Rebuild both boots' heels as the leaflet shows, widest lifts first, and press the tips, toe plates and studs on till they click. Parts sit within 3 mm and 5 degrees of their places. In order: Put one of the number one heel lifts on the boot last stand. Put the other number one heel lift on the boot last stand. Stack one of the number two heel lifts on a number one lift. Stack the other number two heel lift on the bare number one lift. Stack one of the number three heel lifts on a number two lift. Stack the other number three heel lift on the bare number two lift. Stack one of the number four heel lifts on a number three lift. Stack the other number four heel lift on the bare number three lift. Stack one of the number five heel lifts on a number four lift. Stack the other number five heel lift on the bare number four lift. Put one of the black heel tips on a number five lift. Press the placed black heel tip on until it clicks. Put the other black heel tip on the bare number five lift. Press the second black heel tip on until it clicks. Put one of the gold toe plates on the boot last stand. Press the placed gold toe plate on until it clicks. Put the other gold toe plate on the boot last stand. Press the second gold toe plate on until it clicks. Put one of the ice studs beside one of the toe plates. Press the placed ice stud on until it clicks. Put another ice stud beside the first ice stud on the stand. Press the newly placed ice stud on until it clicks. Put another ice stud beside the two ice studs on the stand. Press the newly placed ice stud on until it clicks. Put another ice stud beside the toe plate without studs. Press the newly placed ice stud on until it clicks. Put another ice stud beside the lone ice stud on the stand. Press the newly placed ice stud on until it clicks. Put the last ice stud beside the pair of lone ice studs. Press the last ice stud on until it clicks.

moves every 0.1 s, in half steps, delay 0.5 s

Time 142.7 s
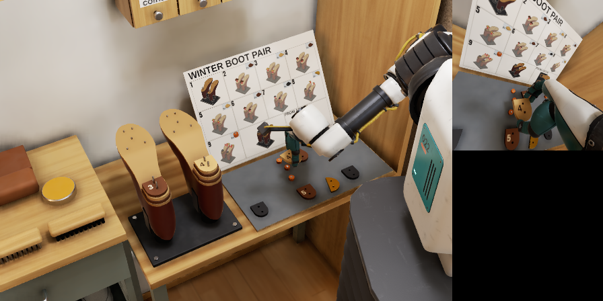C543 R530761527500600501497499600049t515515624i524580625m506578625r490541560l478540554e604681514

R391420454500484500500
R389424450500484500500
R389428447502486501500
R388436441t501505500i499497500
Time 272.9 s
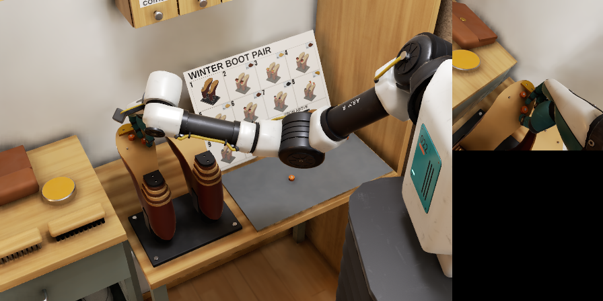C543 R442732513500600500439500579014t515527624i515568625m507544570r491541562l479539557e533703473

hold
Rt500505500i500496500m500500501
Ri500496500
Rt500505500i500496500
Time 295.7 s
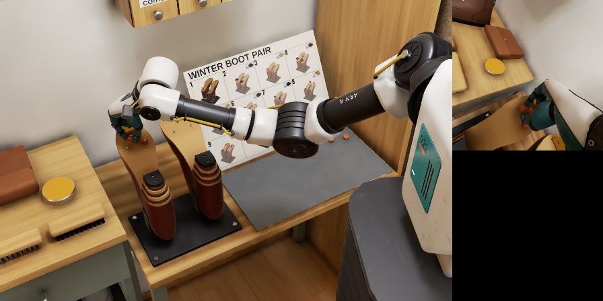C543 R434728510500600500411500546004t515533624i516561624m506544567r490541559l478540554e531699477

R496514492
R501522496
R503514500
R504504498
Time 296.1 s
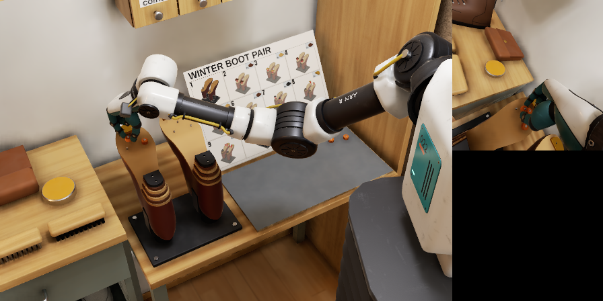C543 R433725509500600500411500546004t515533624i516561624m506544567r490541559l478540554e530698476

hold
R502496497
hold
hold
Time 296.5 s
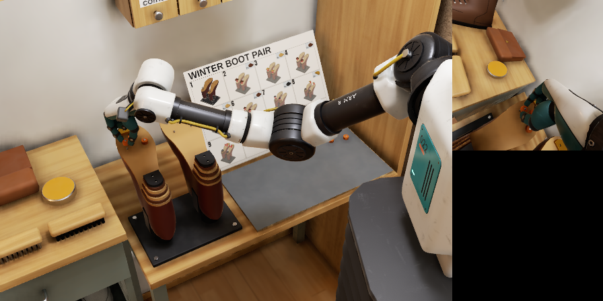C543 R432728507500600500411500546004t515533624i516561624m506544567r490541559l478540554e529698475

hold
hold
R501496498
hold
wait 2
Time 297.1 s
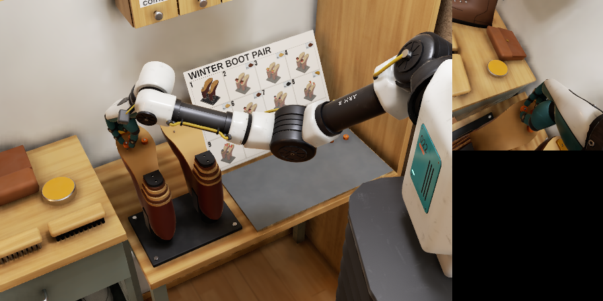C543 R432729507500600500411500546004t515533624i516561624m506544567r490541559l478540554e529699475

R502498497
R502500497
R502502497
R502504497
R502506497
R501506498
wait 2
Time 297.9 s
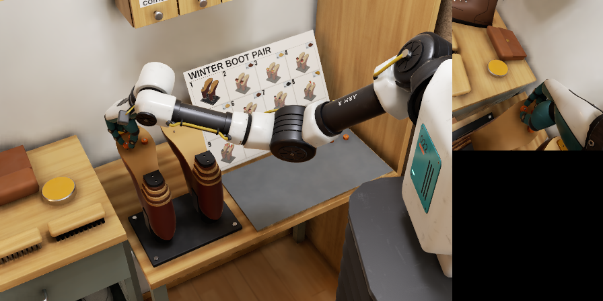C543 R432730507500600500411500546004t515533624i516561624m506544567r490541559l478540554e529699474

hold
Rt501502500
Rt500501500i500499500
Rt500499500i500501500
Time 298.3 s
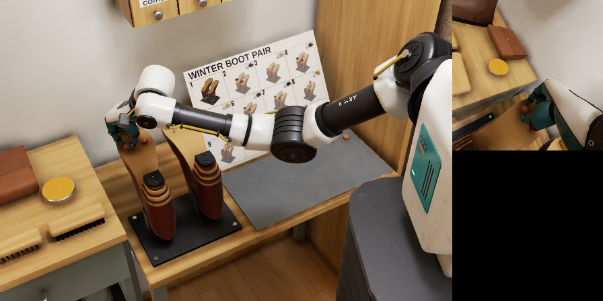C543 R432731507500600500411500546004t515533624i516561624m506544567r490541559l478540554e529699474

Rt500498500i500502500
Ri500502500
hold
Rt500498500m500500502r500500502l500500502
R504486498t500497500i499502500m500501503r500499504l500500503
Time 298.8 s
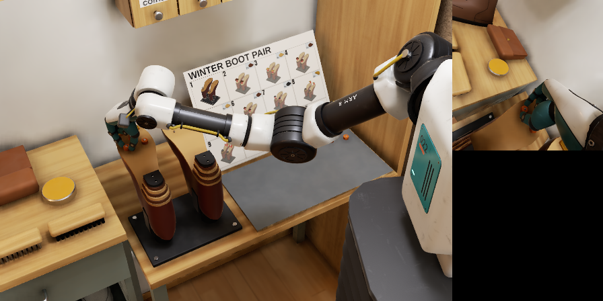C543 R432731507500600500411500546005t515533624i516561624m506544567r490541559l478540554e529699474

R502478497i499503501m500501504r500499505
R501480498m500501503r500499504
R498486499l500500502
Rm500500502r500500502
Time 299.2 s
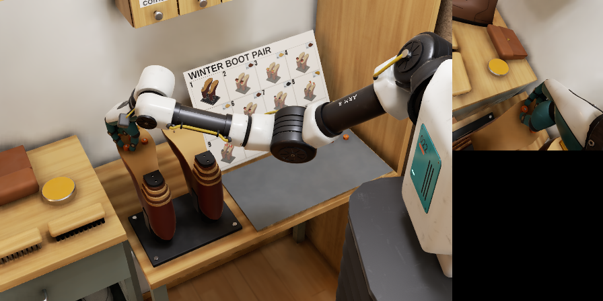C543 R432731507500600500411500546008t515531624i516563624m506544567r490541560l478540554e529699474

Rl501499503
hold
Rt500503501i500494500m500499502
hold
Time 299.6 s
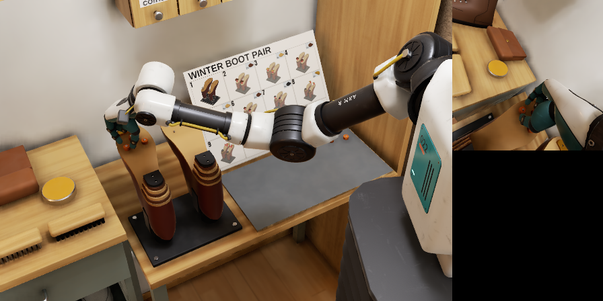C543 R432729507500600500411500546012t515528624i515566625m507545571r490540565l478540557e529699474

Rt500504500i501494500
Rt500505500i501494500
Rt500505500i501495500
Rt500505500
Rt500501499i500497499
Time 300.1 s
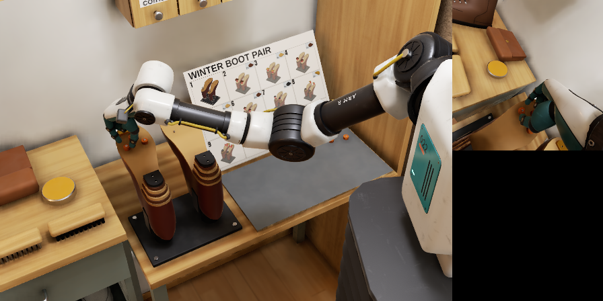C543 R431728507500600500411500546010t515529624i515564626m507544573r490540566l479539560e528698474

Rt501506498i501493498m500500499r500500499l500500499
R504500498t500502500i499500500m499500500r499500500l500499500
R504508498i500502501
R502518497m500500501
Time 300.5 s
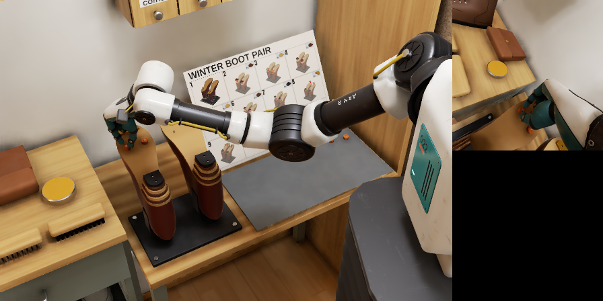C543 R431728507500600500411500546002t515534625i516558626m507543574r490540566l479539560e528698474

R502526497
R502532497
R504538498r501500500
R502538497i499502500
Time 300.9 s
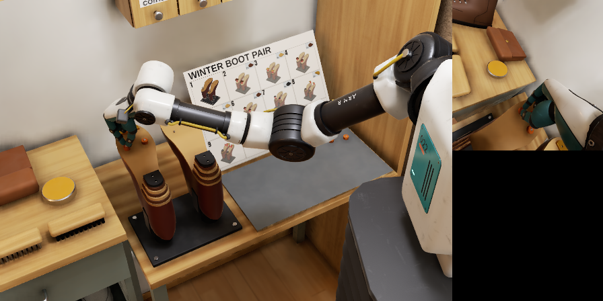C543 R431729507500600500411500546000t515538623i517552625m506543574r490540566l479539559e529698474

hold
R501530498i499503500
R502512497i499503501
R502494497t501502500i500499500m500500499l500501500
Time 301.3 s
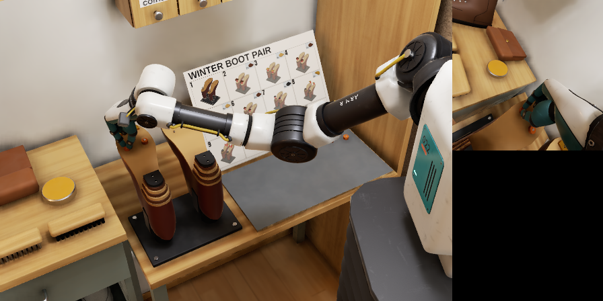C543 R431730507498600501411498546000t515538624i516555625m506543575r490540566l479539560e529699474

R501476498t501507498i501493498m500500497r499501498l500501498
R502466497t502512496i502488496r500500497l501500497
R502466497t500498501i500502501m500500501r499500500l500500501
R505476494t500497501r500500502l500500501
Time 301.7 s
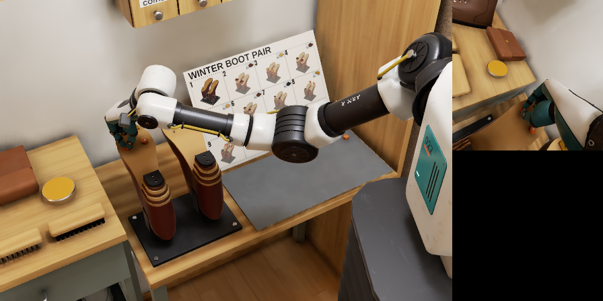C543 R431730507498600500411498546000t514538624i516555625m506543575r491540566l479539560e529698474

Rr500500502l500500502
hold
Rt500499500
hold
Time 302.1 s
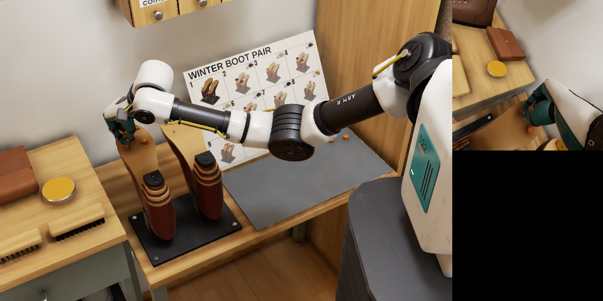C543 R431727507500600500411500546000t515541623i517552624m506543572r490540564l479539558e528698475

R504494501t500494500i499505500
R516486505500506500500t500489500i499510500
R536476516500514500500
R565472531500526500500t500494500
